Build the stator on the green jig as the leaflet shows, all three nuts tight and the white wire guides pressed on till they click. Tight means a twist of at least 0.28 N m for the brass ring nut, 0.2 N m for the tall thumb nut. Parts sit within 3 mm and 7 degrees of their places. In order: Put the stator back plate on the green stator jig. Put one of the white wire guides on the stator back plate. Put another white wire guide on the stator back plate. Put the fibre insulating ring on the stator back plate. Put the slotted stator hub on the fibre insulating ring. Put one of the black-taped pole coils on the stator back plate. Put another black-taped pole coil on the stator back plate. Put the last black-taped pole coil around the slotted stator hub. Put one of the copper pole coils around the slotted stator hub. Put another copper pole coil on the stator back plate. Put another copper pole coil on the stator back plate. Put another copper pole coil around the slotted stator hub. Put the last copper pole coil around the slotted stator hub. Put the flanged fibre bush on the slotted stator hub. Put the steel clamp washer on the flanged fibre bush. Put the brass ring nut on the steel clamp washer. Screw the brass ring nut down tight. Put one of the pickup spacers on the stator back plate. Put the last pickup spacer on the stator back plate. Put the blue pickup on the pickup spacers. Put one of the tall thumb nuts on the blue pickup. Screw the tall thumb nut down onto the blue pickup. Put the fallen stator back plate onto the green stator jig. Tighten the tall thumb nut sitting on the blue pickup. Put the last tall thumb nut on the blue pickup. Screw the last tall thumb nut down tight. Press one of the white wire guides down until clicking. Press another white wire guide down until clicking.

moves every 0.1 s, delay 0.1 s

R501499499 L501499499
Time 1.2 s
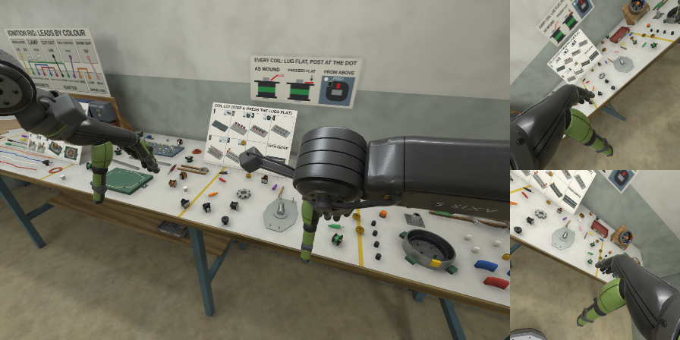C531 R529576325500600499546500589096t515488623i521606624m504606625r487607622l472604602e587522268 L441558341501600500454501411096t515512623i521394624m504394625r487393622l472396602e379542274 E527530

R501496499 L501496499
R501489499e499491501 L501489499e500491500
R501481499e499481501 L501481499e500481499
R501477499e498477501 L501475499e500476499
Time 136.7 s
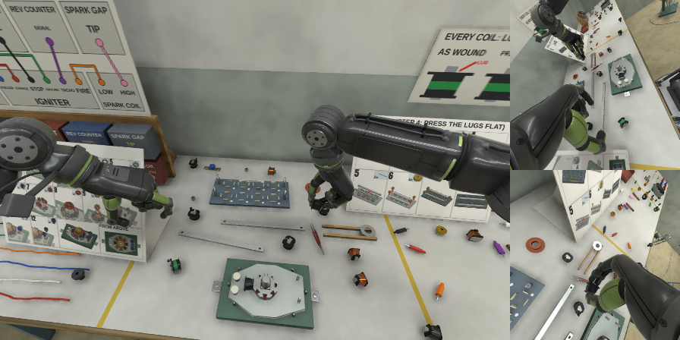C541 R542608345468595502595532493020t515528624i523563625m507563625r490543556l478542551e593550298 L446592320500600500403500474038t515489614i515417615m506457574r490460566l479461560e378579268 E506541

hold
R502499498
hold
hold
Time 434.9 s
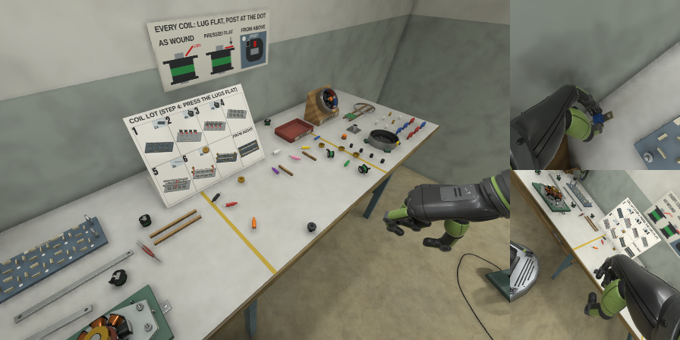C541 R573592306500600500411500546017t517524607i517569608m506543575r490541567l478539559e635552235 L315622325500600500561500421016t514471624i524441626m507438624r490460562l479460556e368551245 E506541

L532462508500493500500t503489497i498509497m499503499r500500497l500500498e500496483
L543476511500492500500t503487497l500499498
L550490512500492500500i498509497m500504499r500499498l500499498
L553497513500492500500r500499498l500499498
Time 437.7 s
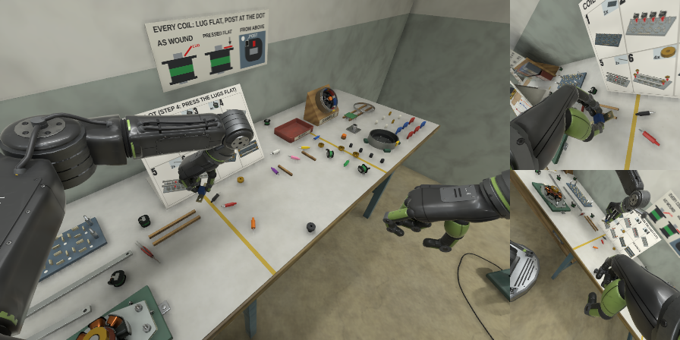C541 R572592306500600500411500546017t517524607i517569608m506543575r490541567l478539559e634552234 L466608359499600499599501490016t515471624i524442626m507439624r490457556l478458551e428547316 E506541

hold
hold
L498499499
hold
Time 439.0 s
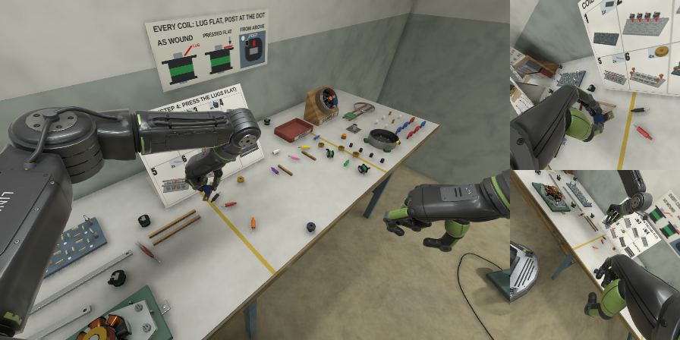C541 R572592306500600500411500546017t517524607i517569608m506543575r490541567l478539559e634552234 L469608360500600500600500491016t515471624i524442626m507439624r490457556l478458551e432545317 E506541

Lt502487497 B496489521
B493484533
B491478543
B489473552
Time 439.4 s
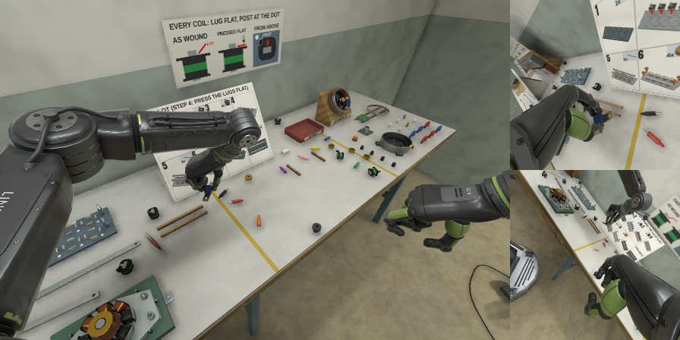C541 R572592306500600500411500546017t517524607i517569608m506543575r490541567l478539559e634552232 L469608360500600500600500491016t514471624i524442626m507439624r490457556l478458551e433545318 E506541

B488470560
B487467566
B487464571
B486462575
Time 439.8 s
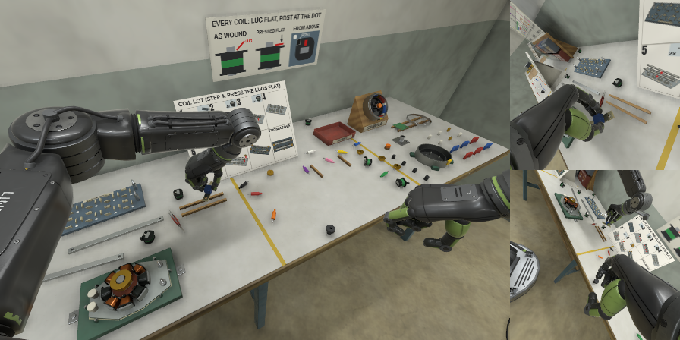C541 R572592306500600500411500546017t517524607i517569608m506543575r490541567l478539559e633552232 L469608360500600500600500491016t514471624i524442626m507439624r490457556l478458551e433545320 E506541

B486461577
B486461576
B486462574
B486464571
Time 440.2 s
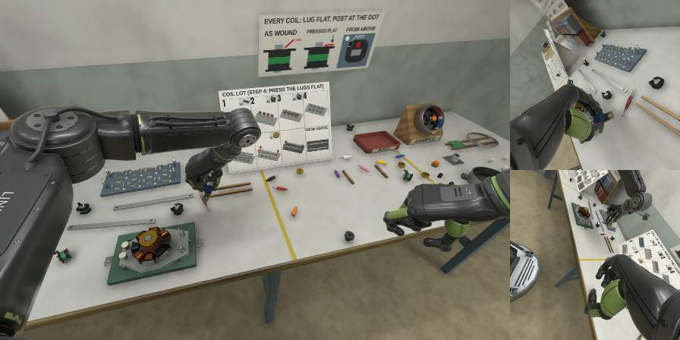C541 R572592306500600500411500546017t517524607i517569608m506543575r490541567l478539559e633552232 L469608360500600500600500491016t514471624i524442626m507439624r490457556l478458551e433545321 E506541

B487466567
B488470561
B490474553
B491478543
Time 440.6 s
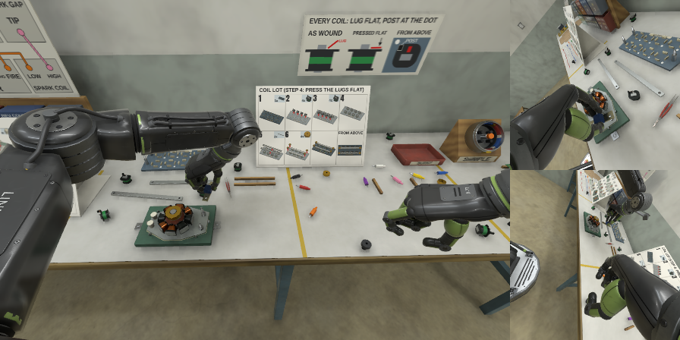C541 R572592306500600500411500546017t517524607i517569608m506543575r490541567l478539559e633552233 L468608360500600500600500491016t514471624i524442626m507439624r490457556l478458551e432545320 E506541

B493484532
B495489523
B498494512
hold
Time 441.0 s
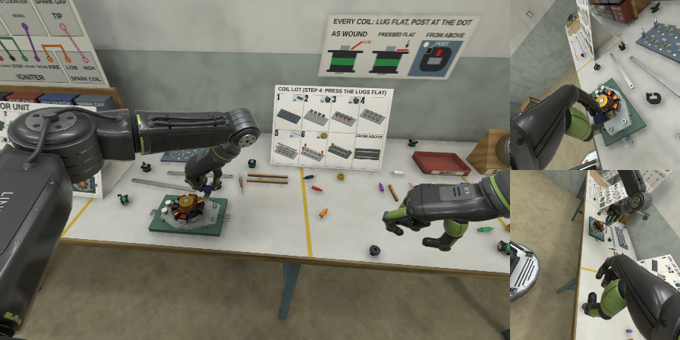C541 R572592306500600500411500546017t517524607i517569608m506543575r490541567l478539559e634552235 L468608360500600500600500491016t514471624i524442626m507439624r490457556l478458551e432545318 E506541

hold
hold
hold
hold
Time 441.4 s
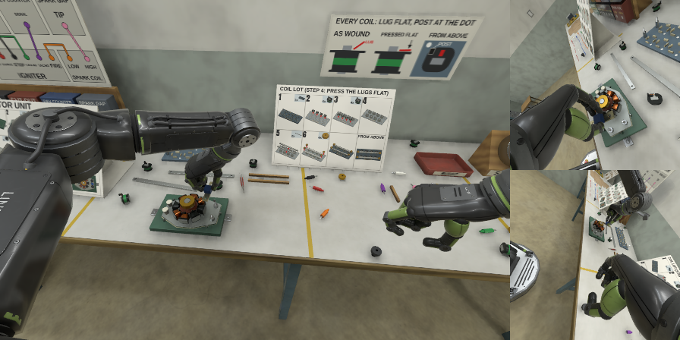C541 R572592306500600500411500546017t517524607i517569608m506543575r490541567l478539559e635552235 L469608360500600500600500491016t514471624i524442626m507439624r490457556l478458551e432545317 E506541

hold
hold
hold
L499511500498496506500e517505503
L500524500496493511500e533509505
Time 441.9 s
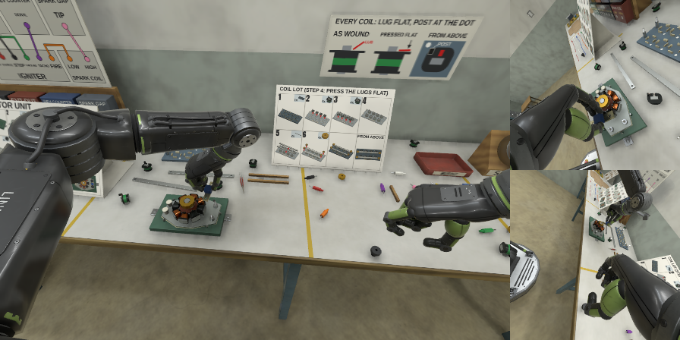C541 R572592306500600500411500546017t517524607i517569608m506543575r490541567l478539559e634552235 L469608360500600500600500491016t514471624i524442626m507439624r490457556l478458551e432545317 E506541

L501534500497495508500e530517505
L500537500499498504500e517523503
L498524500500499502500e509515501
hold
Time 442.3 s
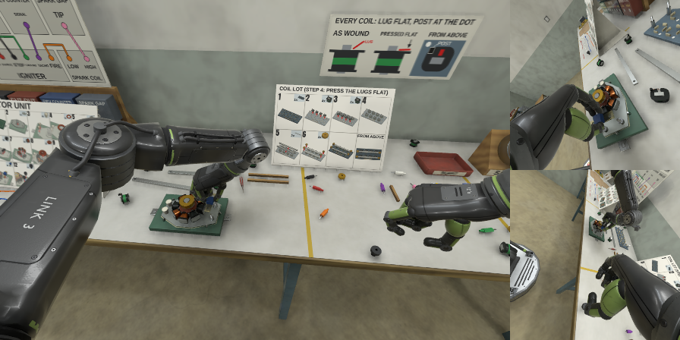C541 R572592306500600500411500546017t517524607i517569608m506543575r490541567l478539559e634552235 L469622360488599495599512498016t514471624i524442626m507439624r490457556l478458551e443552319 E506541

L499499499
Lt504487496i499509497m499503498
L500499499500500499500
L502500500497498497500
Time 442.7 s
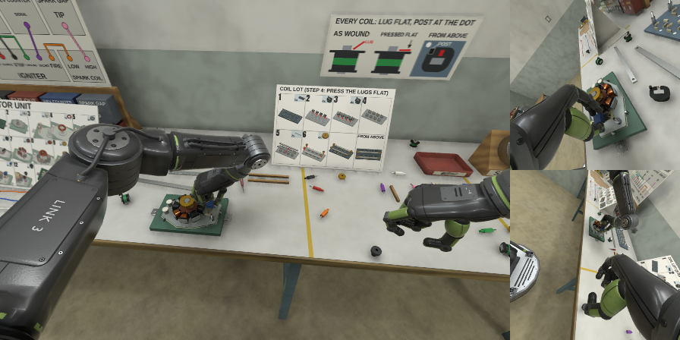C541 R572592306500600500411500546017t517524607i517569608m506543575r490541567l478539559e634552235 L469624360488599495599512498016t515471624i524442626m506439624r490457556l478458551e444553319 E506541

L503502501495497496500
L502502501
L499502500
L498502499
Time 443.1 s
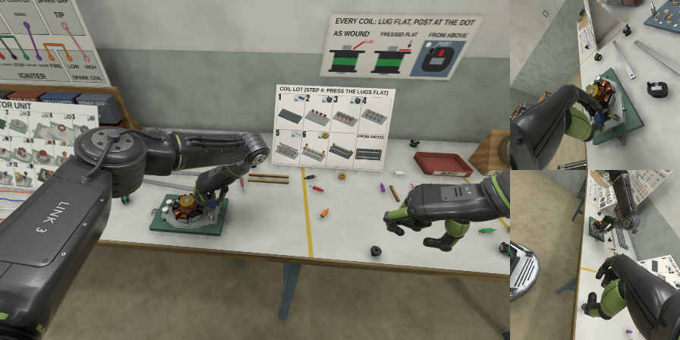C541 R572592306500600500411500546017t517524607i517569608m506543575r490541567l478539559e634552234 L470625361492599490600508501016t516471624i525442626m506439624r490457556l478458551e445554319 E506541

L498502499
L499503499
L499504499t502487497i497509497m500503500
hold
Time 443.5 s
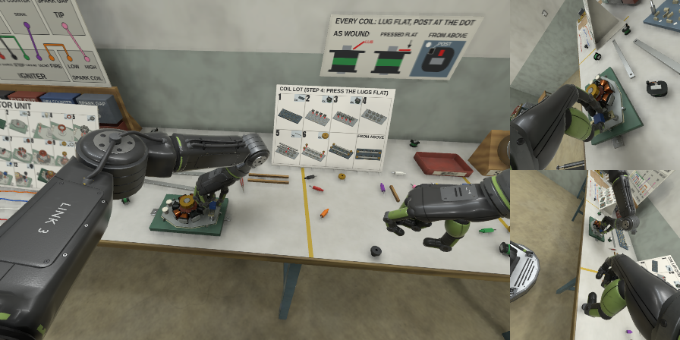C541 R572592306500600500411500546017t517524607i517569608m506543575r490541567l478539559e634552235 L470626361492599490600508501016t516471624i525442626m506439624r490457556l478458551e445555319 E506541

L499500499
hold
hold
L499502499
L499505499
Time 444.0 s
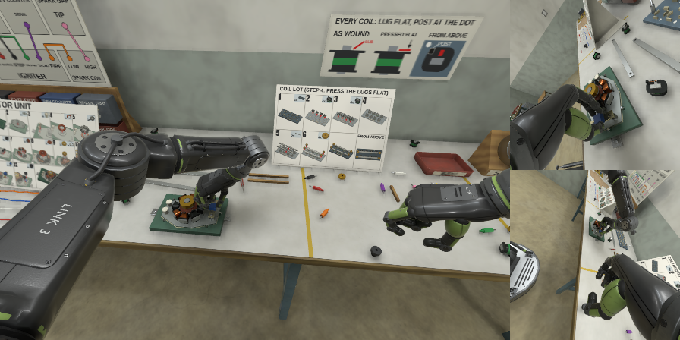C541 R572592306500600500411500546017t517524607i517569608m506543575r490541567l478539559e634552235 L470627361492599491600509501016t515471624i524441626m506438625r490457556l478458551e446556319 E506541

L499505499
L499503499
L500501499
Lt501490497i499508497
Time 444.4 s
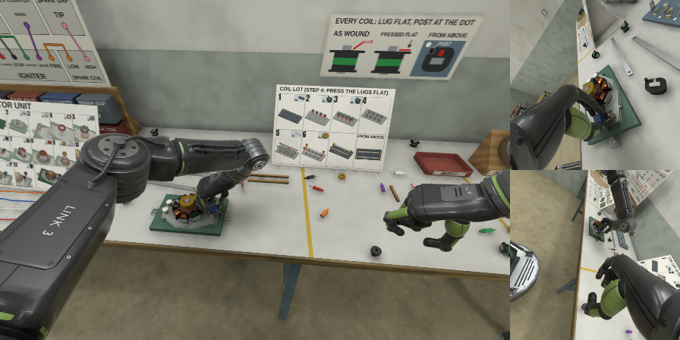C541 R572592306500600500411500546017t517524607i517569608m506543575r490541567l478539559e634552235 L470629361492599490600509501016t515471624i524441626m506438625r490457556l478458551e446557319 E506541

L500499499t500497499i500503499m500501499
L501499499t500501500i500499500m500499500
Lt500503500i499497500m500497500
L501499499t500504500i499497500m500496500
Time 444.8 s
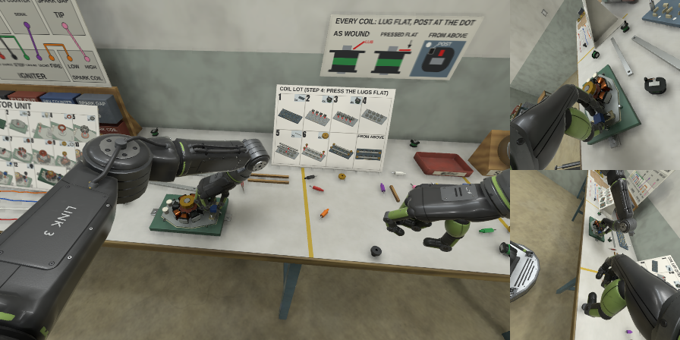C541 R572592306500600500411500546017t517524607i517569608m506543575r490541567l478539559e635552235 L470629361491599491600509501018t515471624i525440626m506438624r490457556l478458551e447557319 E506541

Lt500502500
Li500499500m500499500
Lm500501500
hold
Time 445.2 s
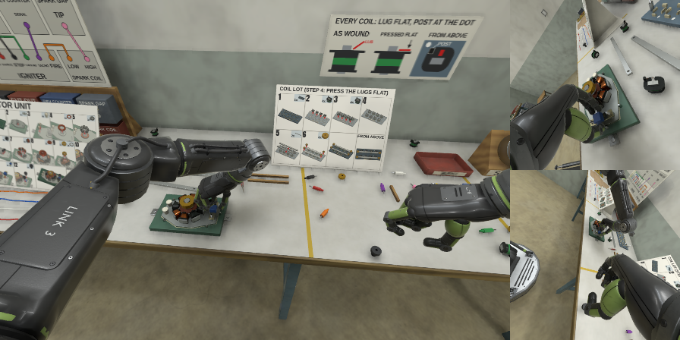C541 R572592306500600500411500546017t517524607i517569608m506543575r490541567l478539559e634552235 L471629361492599490600509501024t515474624i524437626m506434625r490457556l478458551e447557319 E506541

hold
Lm500501500
Li500500499
L498498499
hold
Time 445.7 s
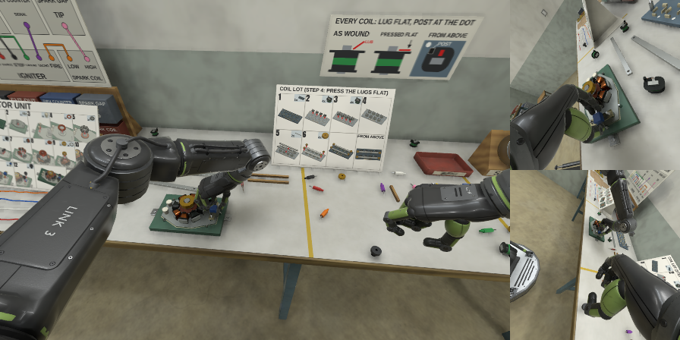C541 R572592306500600500411500546017t517524607i517569608m506543575r490541567l478539559e634552235 L470629361492599490600509501024t515474624i524437626m506435625r490457556l478458551e447557319 E506541

hold
Li500500501
hold
Rt500500501i500501502
Rt501495508i500508510m499501511
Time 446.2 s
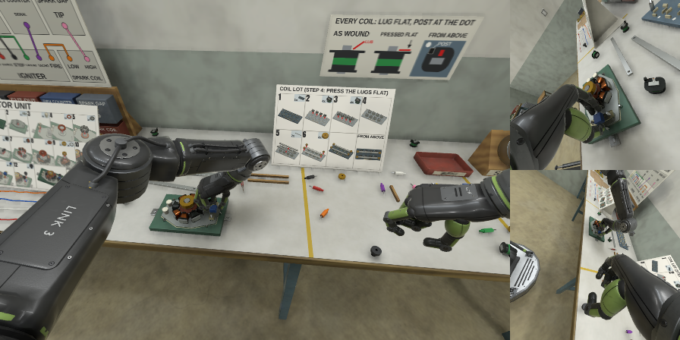C541 R572592306500600500411500546017t517524607i517569608m506543575r490541567l478539559e634552235 L470629361492599491600508501024t515474624i524436626m506435625r490457556l478458551e446557319 E506541

Rt502482516i501522517m498510532
Rt500471515i505530513m499539546
Rt500472507i505524504m501559535
Rt497482500i505511499m502543516
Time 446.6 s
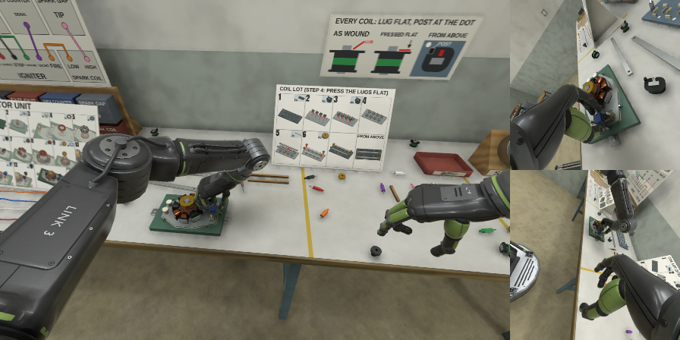C541 R572592306500600500411500546068t518500625i520599626m504568619r490541567l478539559e634552235 L470629361492599491600508501023t515474624i524437626m506435625r490457556l478458551e446557319 E506541

Ri503504499m501524501
Rt498497499m500510499
hold
R501503503t499511501i500488501m500488500 L500496499
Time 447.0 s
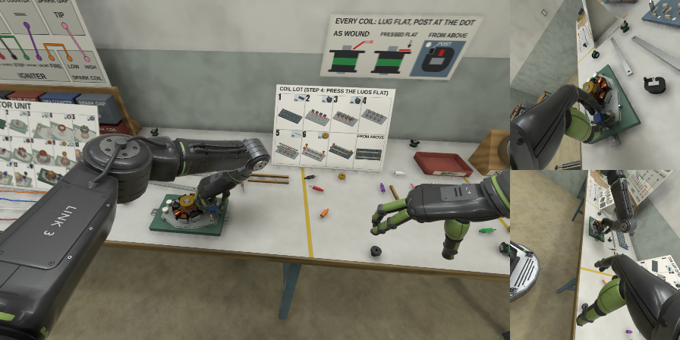C541 R572592306500600500411500546096t516488623i524606624m506605625r490541567l478539559e634552235 L470629361492599491600508501023t515474624i524437626m506435625r490457556l478458551e446557319 E506541

R505511511i500488501m500487500 L500491499
R509519519t500514501i500488500m500488500 L500483499
R513525526t500512500i500489500m500488500 L499475499t500499500i500496499r500501502l500501501
R514530528t500512500i500488500m500488500 L498473499500504500500i500497499m500499500r500503503l501502503
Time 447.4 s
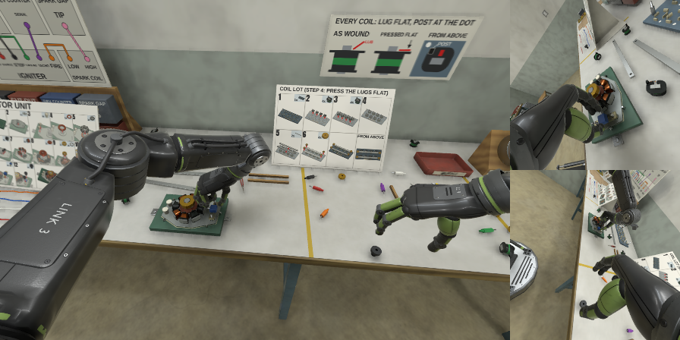C541 R576598313500600500411500546074t515502625i524591625m506591625r490541567l478539559e634553238 L471624361492599491600508501023t515474624i524436626m506435625r490457556l478458551e446555319 E506541

R512534527t500512500i500488500m500488500 L497479498500511500500r500502507l501502506
R510536522t500501500i500501500m500499500r500500499 L498485496500516499500t500499500l500500504e490479499
R508539516t500505500i500499500m500498500r500500498l501500499 L497487495500517499500r500500503l500500502e489474497
R505538510t500502500i500495500m500496500r500500499l501500500 L496488494500518499500r500500502l500500502e486477496
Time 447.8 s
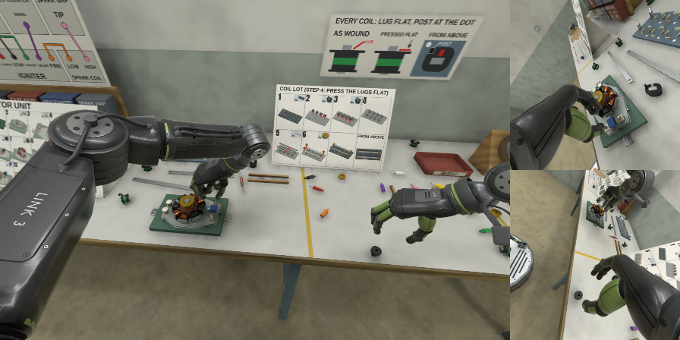C541 R581614324500600499411500546054t515512625i524582626m506580625r490541566l478539559e632557246 L470616360491599492598508483024t515473624i524434625m506434625r490459563l478460556e441547318 E506541

R502533505t500503500i500495500l500500501 L495489492500518499500r500500502
R500521501t500500499i500499500m501500500 L495490492500518499500r500500502
R499508499t500505499i500498499m500499499l500500499 L494490492501518499500r500500502l500500501
Rt500503500i500498500m500499500l501500500 L494491491501518499500m500500501
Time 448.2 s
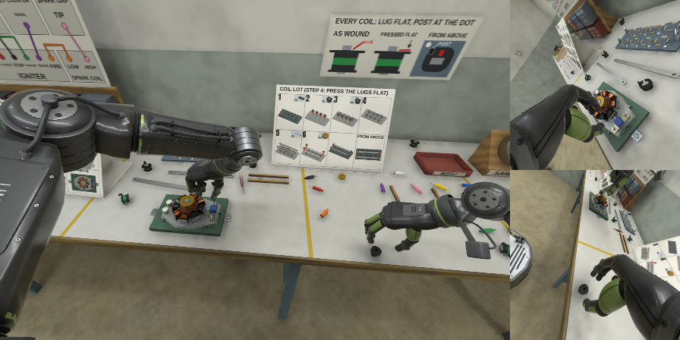C541 R582627326500600499411500546047t515516624i524578626m506577625r490541566l478539560e631561249 L468612357490599496590507456024t515473624i524434625m506434625r490459565l478460558e433539316 E506541

Rt500503500i500498500m500498500 L494492490500518499500
Rt500499500i500501500m500501500l500500501 L494492490500518499500l501501501
Rt500499500i500499500m500500501 L494493490500518499500
Ri500499500 L493493490500518499500
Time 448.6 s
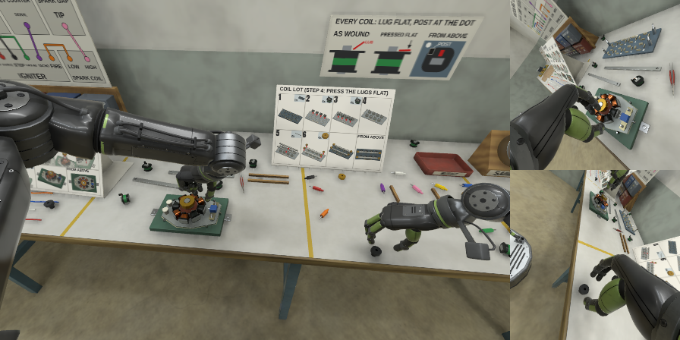C541 R582627326500600500411500546043t515518624i524576625m506576625r490541566l479539560e631561249 L466608353491600499574506433024t515473624i524434625m506434626r490459566l479461559e424535313 E506541

Ri500499500m500499500 L493493489500517499500
L493494489500517499500
Rt500501500 L493495489499518499500
L493494490499518499500
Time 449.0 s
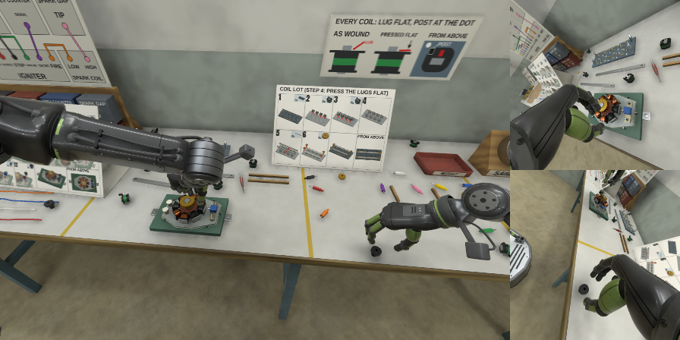C541 R582627326500600500411500546042t515518624i523575625m506575625r490541566l478539560e631561249 L464606349492600501553506415024t515473624i524434625m506434626r490459566l479461560e413532309 E506541

L493494490500518499500
L493494489500518499500
L493494489500518499500
L493495489499518499500
